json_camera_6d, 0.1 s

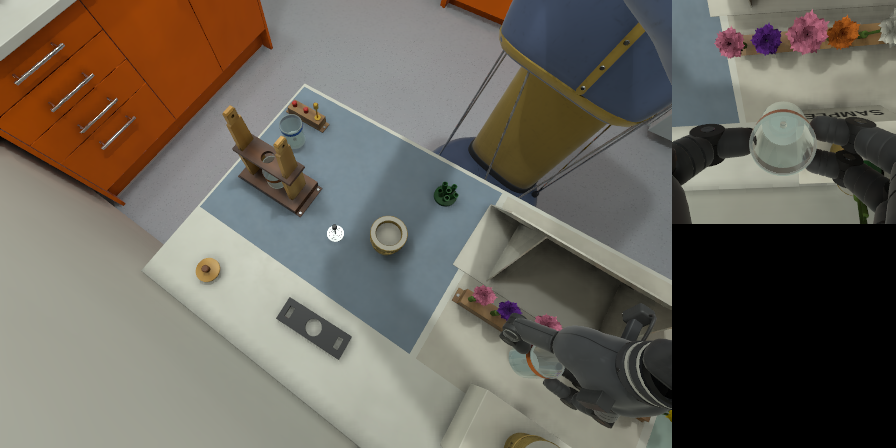R 307 210 488, -1 35 94, 74 64 -23, 40, tips 0 -34 158, 15 30 160, -15 27 160. Base. Camera 782, -4 -33 -94
{"arm": {"position": [0.307, 0.210, 0.488], "rotation": [0.677, -0.688, 0.261, 0.736, 0.639, -0.226], "gripper": 0.040, "thumb": [0.000, -0.034, 0.158], "index": [0.015, 0.030, 0.160], "middle": [-0.015, 0.027, 0.160]}, "base": [0.000, 0.000, 0.000]}

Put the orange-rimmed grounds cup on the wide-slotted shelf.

{"arm": {"position": [0.286, 0.179, 0.447], "rotation": [0.702, -0.625, 0.341, 0.706, 0.672, -0.223], "gripper": 0.025, "thumb": [0.000, -0.027, 0.156], "index": [0.015, 0.024, 0.158], "middle": [-0.015, 0.022, 0.157]}, "base": [0.000, 0.000, 0.000]}
